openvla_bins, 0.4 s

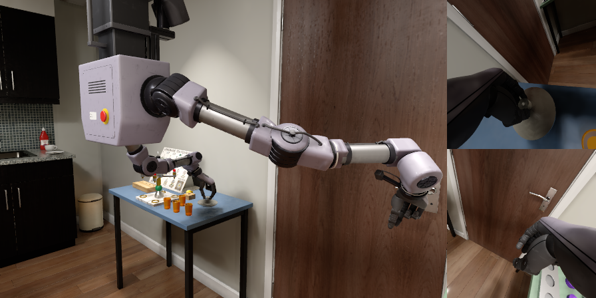R 503 217 840, -18 93 33, 67 -13 73, 19, tips 14 30 125, 22 64 125, 5 63 125, -11 40 66, -27 38 60. L -89 269 1586, -1 99 13, -100 -1 -1, 16, tips 14 -30 124, 22 -63 126, 5 -60 125, -11 -40 60, -27 -38 55. Base. Camera 557, 1 -99 -13

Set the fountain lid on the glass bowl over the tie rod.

128 128 128 128 128 128 50 128 128 128 128 128 128 128 128 128 128 128 128 128 128 128 92 69 142 128 128 128 3 128 128 128 128 128 128 128 128 128 128 128 127 128 128 127 128 128 128
